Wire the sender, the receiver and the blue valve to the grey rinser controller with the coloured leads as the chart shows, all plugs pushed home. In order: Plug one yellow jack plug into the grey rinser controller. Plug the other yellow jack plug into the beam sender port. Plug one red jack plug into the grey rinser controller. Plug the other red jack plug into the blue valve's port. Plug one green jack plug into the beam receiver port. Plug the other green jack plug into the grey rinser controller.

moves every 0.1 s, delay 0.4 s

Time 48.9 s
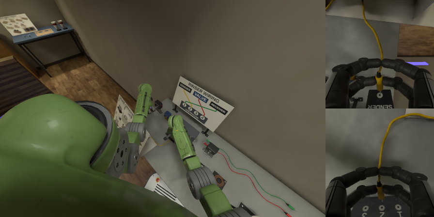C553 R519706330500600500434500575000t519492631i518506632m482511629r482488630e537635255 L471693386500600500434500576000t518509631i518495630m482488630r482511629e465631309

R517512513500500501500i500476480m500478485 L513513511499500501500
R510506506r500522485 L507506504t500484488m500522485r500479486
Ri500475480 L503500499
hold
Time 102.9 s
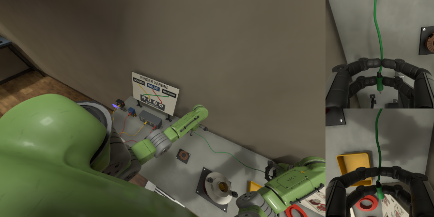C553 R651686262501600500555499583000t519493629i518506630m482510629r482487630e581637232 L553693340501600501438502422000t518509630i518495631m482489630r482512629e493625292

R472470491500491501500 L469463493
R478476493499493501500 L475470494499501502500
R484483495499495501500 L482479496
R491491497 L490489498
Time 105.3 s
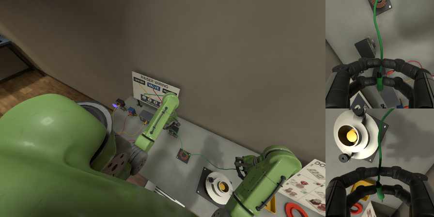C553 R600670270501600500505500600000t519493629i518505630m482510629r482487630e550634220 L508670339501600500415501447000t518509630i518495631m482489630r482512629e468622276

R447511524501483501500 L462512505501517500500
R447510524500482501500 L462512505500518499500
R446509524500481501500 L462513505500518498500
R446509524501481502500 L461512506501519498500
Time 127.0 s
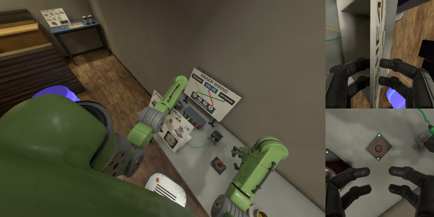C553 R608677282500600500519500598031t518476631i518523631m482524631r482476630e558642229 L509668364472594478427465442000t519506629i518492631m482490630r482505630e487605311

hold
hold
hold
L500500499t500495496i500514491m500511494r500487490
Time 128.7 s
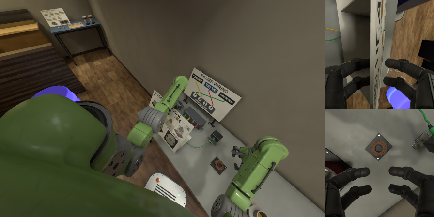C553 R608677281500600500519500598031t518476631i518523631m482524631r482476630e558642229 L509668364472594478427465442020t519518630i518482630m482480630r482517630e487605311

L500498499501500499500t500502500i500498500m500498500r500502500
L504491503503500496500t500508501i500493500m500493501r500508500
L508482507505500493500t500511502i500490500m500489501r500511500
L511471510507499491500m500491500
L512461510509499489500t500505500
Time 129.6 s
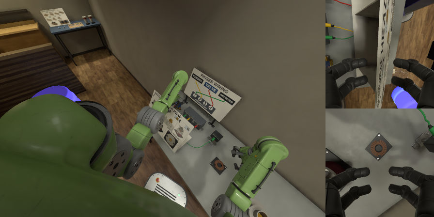C553 R608677281500600500519500598031t518476631i518523631m482524631r482476630e558642229 L514659368483598487424479439046t519531632i518470631m482469631r482531631e486603310

L500485499e498501499
hold
L499500500500500500500
hold
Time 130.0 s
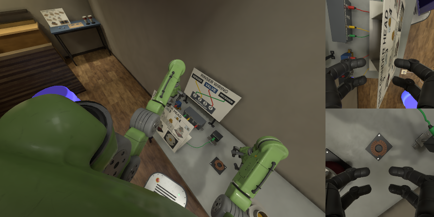C553 R608677282500600500519500598031t518476631i518523631m482524631r482476630e558642229 L516642370499600499422499438047t519532631i518469631m482468630r482532631e482598305

L499499499
hold
hold
B493503500
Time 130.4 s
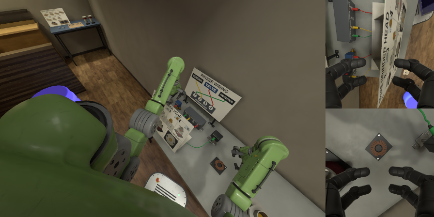C553 R608677282500600500519500598031t518476631i518523631m482524631r482476630e558642229 L516640370501600501422501438047t519532631i518469631m482468630r482532631e481598304

B480509500
B466516501
B456520501
B452522501
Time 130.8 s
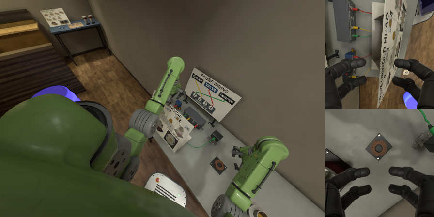C553 R608677281500600500519500598031t518476631i518523631m482524631r482476630e558642229 L516639370501600501422501438047t519532631i518469631m482468630r482532631e481598304

B454521501
B461518501
B474512500
B489505500
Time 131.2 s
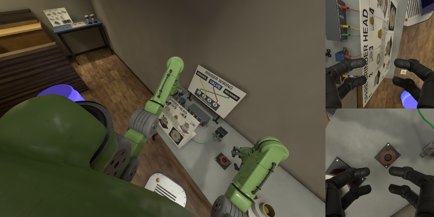C553 R606677280500600500519500598031t518476631i518523631m482524631r482476630e558642229 L515639369501600501422501438047t519532631i518469631m482468630r482532631e481598304

hold
hold
hold
hold
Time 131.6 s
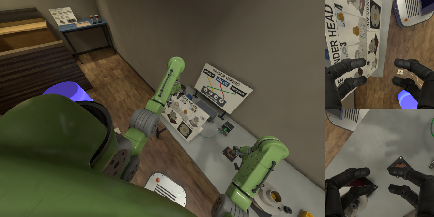C553 R610676283501600501519499598031t518476631i518523631m482524631r482476630e563642232 L518639371502600501422502438047t519532631i518469631m482468630r482532631e485599307

hold
hold
hold
hold
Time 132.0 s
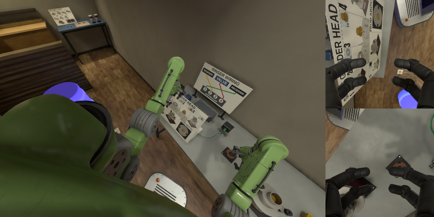C553 R607677281500600500519500598031t518476631i518523631m482524631r482476630e556642228 L516640370500600500422500438047t519532631i518469631m482468630r482532631e479598303

hold
hold
hold
hold
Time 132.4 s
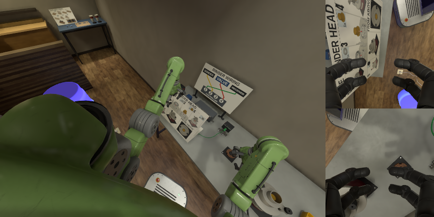C553 R608676282500600501519499598031t518476631i518523631m482524631r482476630e559642230 L517639370501600501422501438047t519532631i518469631m482468630r482532631e482598305

hold
hold
hold
hold
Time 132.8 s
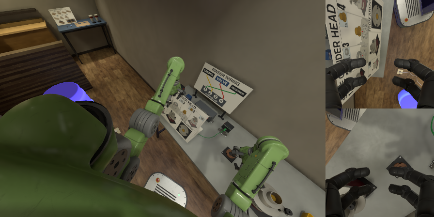C553 R608677281500600500519500598031t518476631i518523631m482524631r482476630e558642229 L516639370501600501422501438047t519532631i518469631m482468630r482532631e480598304

hold
hold
hold
hold
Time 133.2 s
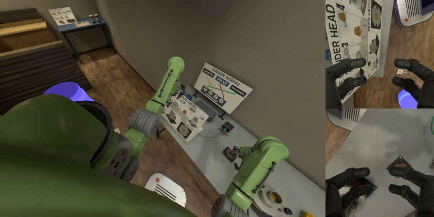C553 R608677282500600500519500598031t518476631i518523631m482524631r482476630e558642229 L516639370501600501422501438047t519532631i518469631m482468630r482532631e481598304

hold
hold
hold
hold
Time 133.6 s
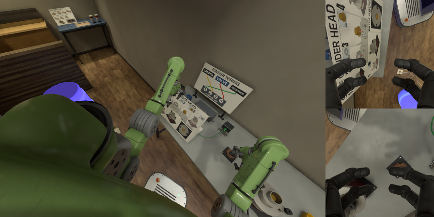C553 R608677281500600500519500598031t518476631i518523631m482524631r482476630e558642229 L516639370501600501422501438047t519532631i518469631m482468630r482532631e481598304

hold
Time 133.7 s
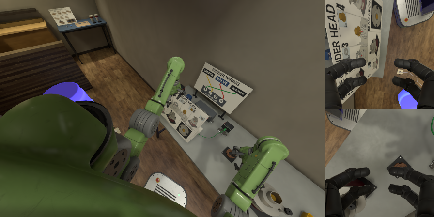C553 R608677282500600500519500598031t518476631i518523631m482524631r482476630e558642229 L516639370501600501422501438047t519532631i518469631m482468630r482532631e481598304

hold
hold
L499499499
done
